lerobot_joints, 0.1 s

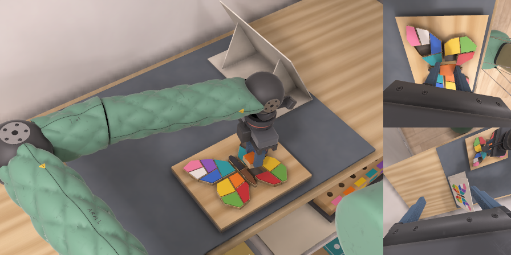R joints -19 131 33 105 129 -86 33, 666 -392 430, 0 0 -100, 0 100 0, 110. L joints 96 19 -97 117 -88 83 -1, 577 -113 82, 0 1 -100, -99 14 0, 34. Torso joints 558. Camera -70 392 1092, 59 -31 -75, -47 -89 0
{"right_j1.pos": -18.7, "right_j2.pos": 131.4, "right_j3.pos": 32.6, "right_j4.pos": 105.4, "right_j5.pos": 129.1, "right_j6.pos": -86.5, "right_j7.pos": 32.9, "right_grip.pos": 100, "left_j1.pos": 95.6, "left_j2.pos": 19.3, "left_j3.pos": -96.9, "left_j4.pos": 116.7, "left_j5.pos": -88.1, "left_j6.pos": 83.3, "left_j7.pos": -1.1, "left_grip.pos": 31, "t1.pos": 558.4}

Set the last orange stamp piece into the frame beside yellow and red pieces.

{"right_j1.pos": -18.8, "right_j2.pos": 131.4, "right_j3.pos": 32.6, "right_j4.pos": 105.6, "right_j5.pos": 129.0, "right_j6.pos": -86.2, "right_j7.pos": 33.1, "right_grip.pos": 100, "left_j1.pos": 94.8, "left_j2.pos": 18.7, "left_j3.pos": -97.5, "left_j4.pos": 116.9, "left_j5.pos": -88.9, "left_j6.pos": 82.4, "left_j7.pos": 3.7, "left_grip.pos": 28, "t1.pos": 560.7}
